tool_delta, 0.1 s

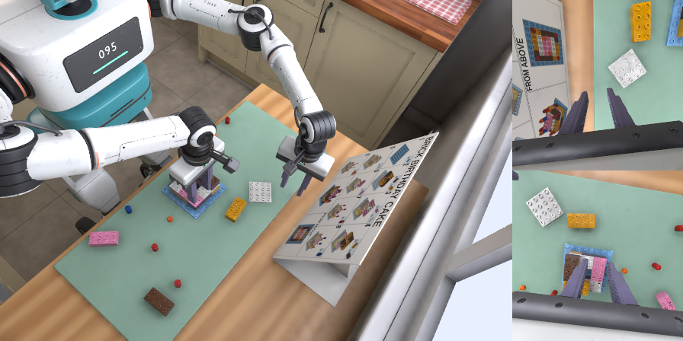R -52 778 420, 0 100 0, -61 0 -79, 40. L 197 808 468, 0 100 0, -87 0 48, 40. Base. Camera 866, 10 84 53, 99 -12 0

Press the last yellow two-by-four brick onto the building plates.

R522548500500500499500 L505504499 B500500500
